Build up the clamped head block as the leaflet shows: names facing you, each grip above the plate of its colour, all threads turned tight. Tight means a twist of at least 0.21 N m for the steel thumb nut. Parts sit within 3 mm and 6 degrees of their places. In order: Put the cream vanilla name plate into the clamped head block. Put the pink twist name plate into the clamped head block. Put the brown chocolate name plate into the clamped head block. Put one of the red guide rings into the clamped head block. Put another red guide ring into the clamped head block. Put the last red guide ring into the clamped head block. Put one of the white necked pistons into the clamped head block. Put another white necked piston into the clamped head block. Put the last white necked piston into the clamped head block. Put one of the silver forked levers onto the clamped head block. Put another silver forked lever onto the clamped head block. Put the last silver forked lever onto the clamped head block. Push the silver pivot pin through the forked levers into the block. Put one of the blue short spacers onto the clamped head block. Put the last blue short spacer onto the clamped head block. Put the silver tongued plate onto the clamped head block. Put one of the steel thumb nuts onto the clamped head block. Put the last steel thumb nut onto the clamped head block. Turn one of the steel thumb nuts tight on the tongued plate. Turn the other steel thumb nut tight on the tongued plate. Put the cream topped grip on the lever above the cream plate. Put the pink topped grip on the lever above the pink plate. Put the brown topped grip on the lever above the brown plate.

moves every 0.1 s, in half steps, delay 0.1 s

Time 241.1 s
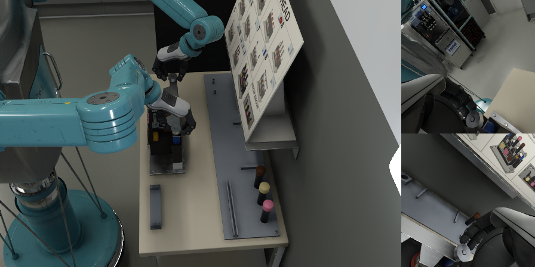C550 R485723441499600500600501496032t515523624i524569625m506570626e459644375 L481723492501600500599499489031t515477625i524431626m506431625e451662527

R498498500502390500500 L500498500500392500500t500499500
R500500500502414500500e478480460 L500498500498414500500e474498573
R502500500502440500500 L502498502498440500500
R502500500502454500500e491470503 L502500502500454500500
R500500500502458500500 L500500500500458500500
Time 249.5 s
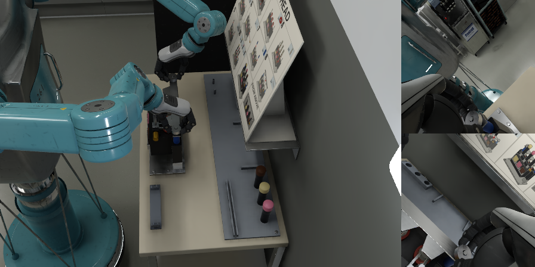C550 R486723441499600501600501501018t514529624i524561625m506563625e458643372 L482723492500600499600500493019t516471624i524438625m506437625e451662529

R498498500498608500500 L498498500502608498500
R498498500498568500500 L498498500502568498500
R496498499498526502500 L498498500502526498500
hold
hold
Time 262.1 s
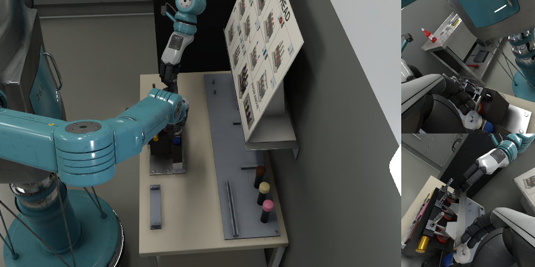C550 R486723441500600499529501596036t515521624i524572625m507572625e453643360 L482723492500600501534499594035t515479625i524428625m507428625e439661555

R498500500500444500500 L500500500498444500500e470484538
R500502498500426500500 L500500502500428500500
R500502500502412500500e524552540 L500500502500414500500e464452533
R500500502502420500500 L500498500498422500500
R500498502500436500500 L498498498498438500500e488438502
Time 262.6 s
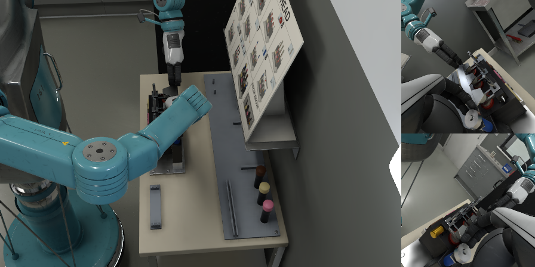C550 R486723441499600500466499594036t515521624i524572625m507572625e457659361 L482724493500600501472499596035t515479625i524428625m507428625e431655565

R500502500498446500500 L498500500500446500500
R500502498500446498500 L498500500500446500500e495460493
R500500500500444498500 L498500500498444502500e495496503
R500500502498442500500 L500500500498442500500e498524510
R502500502498442500500 L502500500500440500500
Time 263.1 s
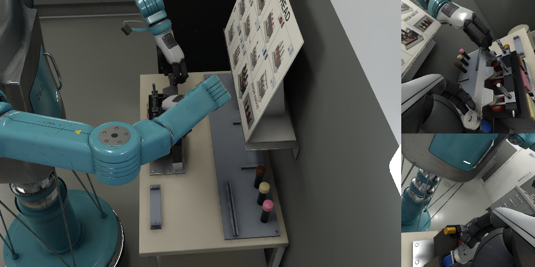C550 R485723441500600501423499564036t515521624i524572625m507572625e461663374 L481724492500600500428500570035t515479625i524428625m507428625e429644564

R502502500500436500500 L502500500500434500500
R500500498500416498500e509496584 L502498498500416498500
R498500500498398498500 L502498498500398498500
R500500502498390498500 L502498500498388498500e555508434
R500502500498390500500 L502500500500388500500
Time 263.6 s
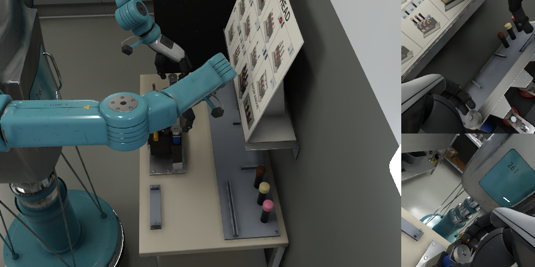C550 R485723441500600501400500494036t515521624i524572625m507572625e463664394 L481723492500600500400500501035t515479625i524428625m507428625e434650561

R500500500498390498500 L500500498500388500500e556508412
R502502500498398498500e497482530 L498502498502398500500
R502500500498438500500 L498502500502438500500
R500498500500478500500 L498500500502478500500
hold
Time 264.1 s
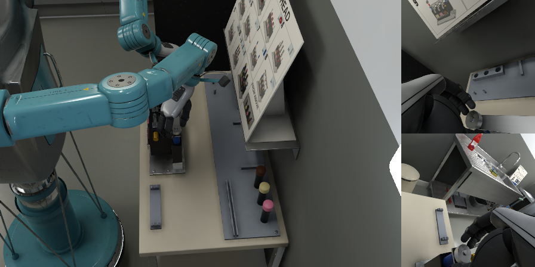C550 R486723441499600500433499426036t515521624i524572625m507572625e462661407 L482723492501600500428501431035t515479625i524428625m507428625e446653542

hold
Rt500503501i500498501m500496500 L500502500500500502500t500495499i500503500m500503500
Rt500504501i500496501m500495500 Lt500493499i500504500m500504500
Rt500505500i500496500m500495500 Li500504500m500504500
Rt500506500i500494500m500494500 Lt500496500i500504500m500504500
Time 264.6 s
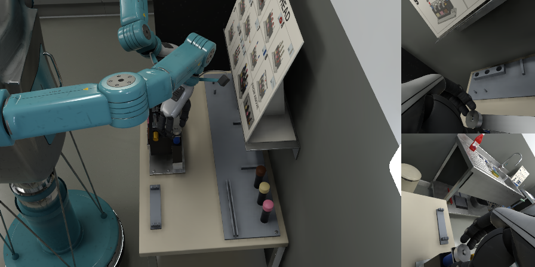C550 R486723441500600500434500425030t515524625i524569626m507568625e462660406 L481723492501600500429500430028t515474624i524431625m507431625e446653542

Rt500506500i500494500m500494500 Lt500500501i500504500m500504500
Rt500505500i500495500m500494500 Lt500502500i500504500m500504500
Rt500500499i500496500m500499500 Li500505500m500504500
Rt501515496i499493498m499493497 Lt500499500i499500500m499500500
Rt503528489i498486495m499487493 Lt501484496i499506498m499506498
Rt504536484i497482493m499482491 Lt503471491i498512496m499511495
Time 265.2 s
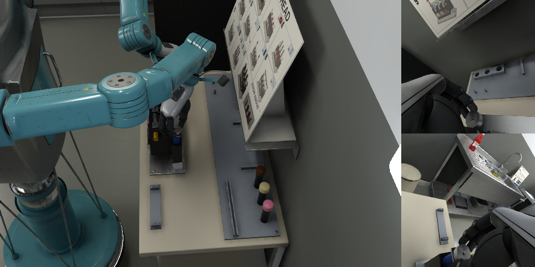C550 R485723441500600500434500425020t515529624i524564626m507563626e462660406 L482723492500600500429500430023t515474624i524435626m506436625e446653542

R500500500500510500500t503528489i498486495m499487494 L500500500500510500500t504464485i498517493m499516492
R500500500500546500500t503524491i497488495m499489495 L502500500500546500500t504470488i498515494m500514493
R500500498500582500500 L502500500500582500500t503477492i498513496m500511496e466484563
R500500500500600500500i497488496 L502498500500600500500t503475491i497513496m500511496
R500500500500604500500e507506444 L500498498500604500500t504471488i497515495m499512495
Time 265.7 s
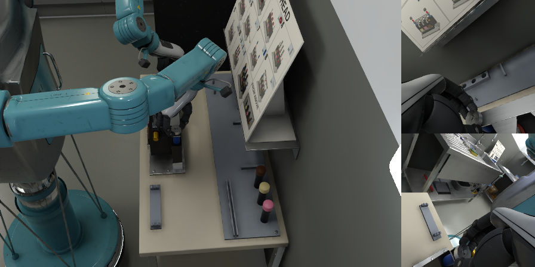C550 R486724441500600500409500457018t514530624i523564625m506563625e462663404 L481724493500600500407500464018t515470624i524436625m506438624e443652548

R500500500500602500500t504526490i498486496m499488495 L500500498500604500500t504468486i497517494m499514493e446494571
R500498500500600502500t504528489i498485495m499487495 L500500498498600500500t504467485i498518493m499515493
R500498498502590502500t504530488i498484494m499486494 L498500498498590500500e462482538
R500498500502582500500m500487494 L496500497500582500500
R500498500500572500500t504531487i498483494m500486494 L498500498500574500500
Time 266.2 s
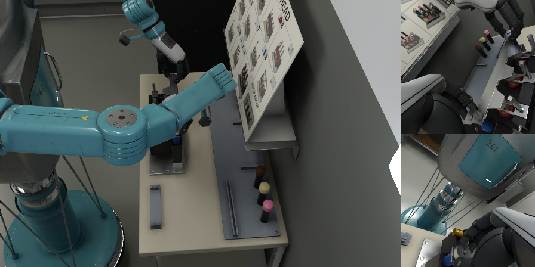C550 R486724441500600500410500544018t515530624i524564625m505562625e463664386 L482724493500600501413500550017t515469624i525436625m505438624e430649565

R500498500500562500500e488492437 L498500498498564500500e500470490
R498498500500556500500t504528489i497485495m500488495 L498498498500554500500e500500498
R498498500502552500500 L498498498500552500500
R500498500502556500500t503524491i497487495m500490495e483484451 L498498498500558500500
R500498500500566500500 L498498498500568500500
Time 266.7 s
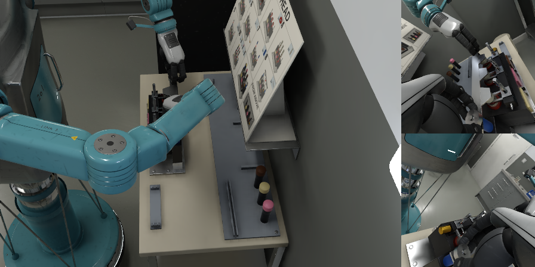C550 R486724441500600500447500585018t515530624i524564625m506562625e460662369 L482724493501600500452500588017t514469624i525436625m505438624e429647565

R498498500500574500500t503525491 L498498498500576500500
R500498500502576500500t504529489i497485495m499488495e477462456 L498498498500578500500
R500498500502574500500t505532487i497484494m499486494 L496498497500576500500
R500498500500572500500t505534485i497482494m499485493e486426496 L496498497502572500500
R500498502500562500500e491414519 L496498497502562500500
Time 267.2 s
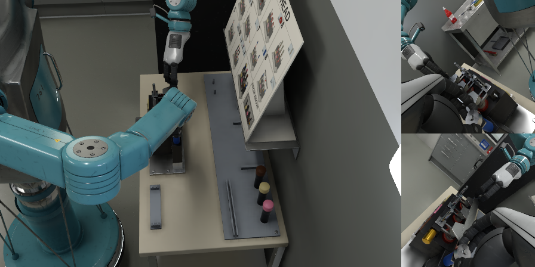C550 R486724441500600500511500599018t515530624i524564625m506562625e454653358 L482724492501600500518500598017t514469624i525437625m505438624e435660561

R500498500502552500500i497482493 L496498499502552500500
R498498500502546502500e494448523 L496498499502546500500
R498498500500544502500e497488504 L496498499502546500500
R498500502500552502500e503536480 L496498499502554500500
R498500500500574500500 L496498501502574500500
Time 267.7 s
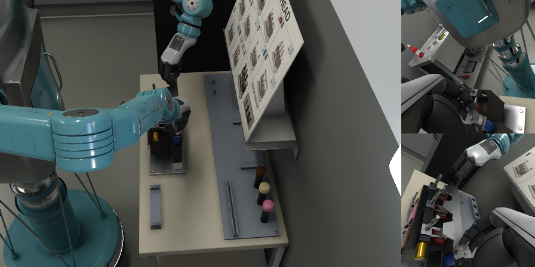C550 R486724441499600499554501584017t513530624i523563625m506562625e453638362 L482724492501600499560500580017t515470624i525437625m505439624e442663551

R500498500500588498500e516558501 L496498501502586500500t504467485i496519493e534498424
R502498500500586498500 L496498501504586501500
R502498500500578500500t510534485 L495498503504578499500m501512494
R500498500500570500500e520504550 L497498504504568499500
R500498498500560500500 L497498506504560499500t498466485m501509495
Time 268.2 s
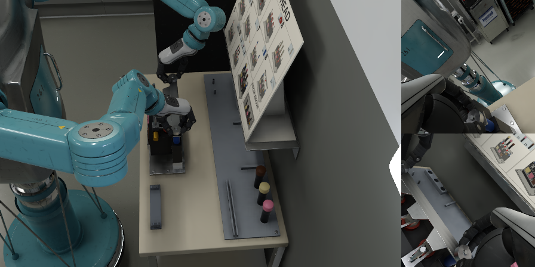C550 R485724441499600500594501533017t510530624i523562625m506563625e457649364 L482724492501600499596500526016t520470624i522436625m505441624e450663533

R500498498498552500500 L497498508504552499500
R500498500498544500500 L499498508504544501500t494467485m500508496e504488476
R500498500498538500500t514534485m499483492 L499498508504538501500
R500498498500530500500 L501498508504530499500t492466485
hold
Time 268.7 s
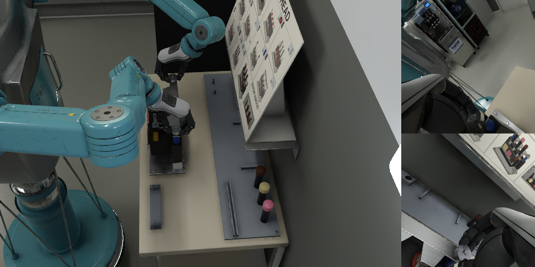C550 R486724441500600500599500487017t508531623i523562625m507563625e461650375 L481724491500600499598500480016t523470624i522435625m506442623e452662525

Rt517534485 L500498510502506498500
Lt491467485
Rt518534484
Rt513524492i498489496m499488495 Lt496478493i499514496m500504498
Rt503506499i500497499m500497499 Lt498495499i500503500m500501500
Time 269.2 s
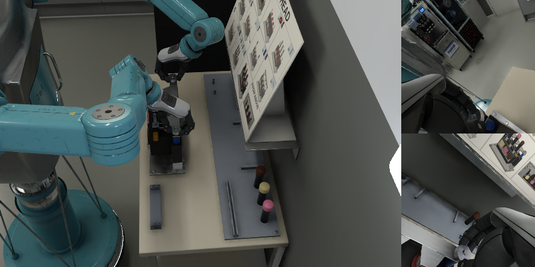C550 R486724441500600500599500483017t508531623i523562625m507563625e461651376 L481724491500600499597500476016t522470624i522435625m506442624e452662524

Rt499499500i500501500m500501500 Lt500501500i500499500m500499500
Rt500499500i500502500m500501500 Lt500501500i500499500m500498500
Rt500499500i499502500m500502500 Lt499501499i500498499m500498499
Rt501498500i499502500m500502500 Lt499501500i500497500m500497500
Rt503493500i500507500m500507500 Lt497506500i500493500m501490501
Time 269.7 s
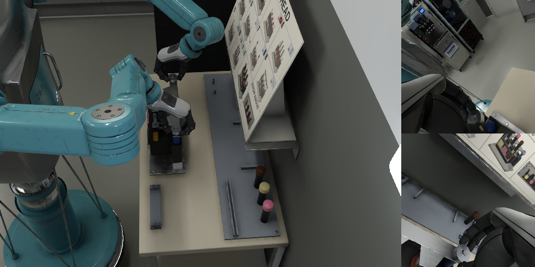C550 R486723441500600500598500483022t507528624i524564625m507565625e461651376 L481723491500600499597500476022t523473624i522433625m506440624e452662525

Rt506487500i500515500m500512500 Lt494511500i501490500m501483501
Rt506490500i500512500m500509500 Lt494509500i501494500m501482501
Rt504495500i500506500 Lt495505500i501498500m500492500
Lt497500500m500499500
Rt501501501 L500500500m500503500
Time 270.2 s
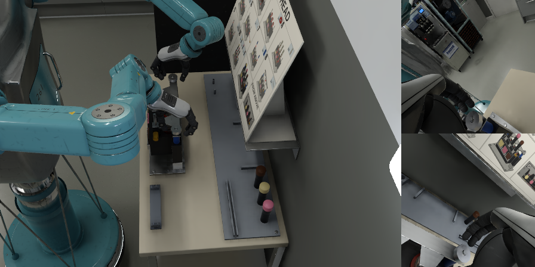C550 R486723441500600500598500483045t514517624i523577625m507576625e461651376 L481723492500600500597500476044t517483624i523424626m507422625e452662525

R500492500 L500494500i501500500
R500470500t501500500e496478501 L502472502500496500500
R502460488t501500500 L503456509500484500500
R511482453499496494500 L505464519500462500500
R521510420498492488500 L508482526500442500500e490492539
R525526405498490488500 L509492530500434500500e486496548
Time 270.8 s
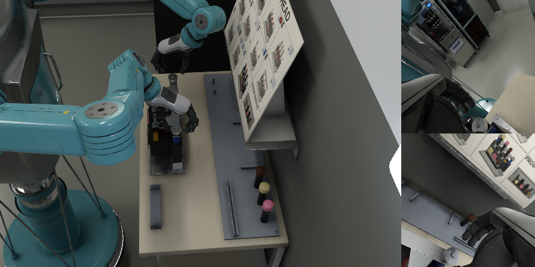C550 R486718439501600500599499483044t515517624i524577625m507576625e459647371 L482717494500600500599500484042t515482624i524425626m507425625e451659528

R529530403498490486500 L509494532500434500500e483498554
R539534409499490484500 L509496534500434500500e481502558
R553534419499490484500 L509496534500434500500e476502561
R572532439499490484500 L509496532500434500500e472500560
R587532461499490484500 L509496532498434500500e470496560
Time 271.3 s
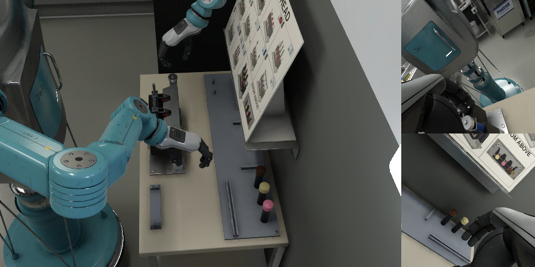C550 R497726413516599499599484493044t515517625i524577625m507576625e449653349 L484715503501600501587499548042t515482624i524425626m507425625e446659543

R598530485501490484500 L509496534498434500500
R601528500501490484500e522526528 L509496534498434500500
R602524508501490484500e527526537 L509496532500434500500
R602524510500490486500e528532543 L509496532500434500500
R598526509500492486500e527540547 L509496532498434500500
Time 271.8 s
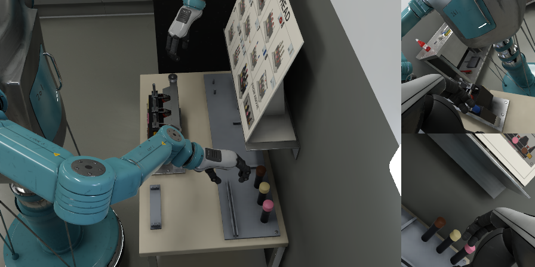C550 R523734408529596501596471503044t515517625i524577625m507576625e452659352 L487714511501600501543499590042t515482624i524425626m507425625e437658559

R586532509502492488500e525544548 L509496532498438500500
R561542510501496492500e516544541 L506498525498450500500
R537546508501498494500e511542534 L505498517500464500500
R521540505 L503498509500482500500
R514528504 L500500502500494500500
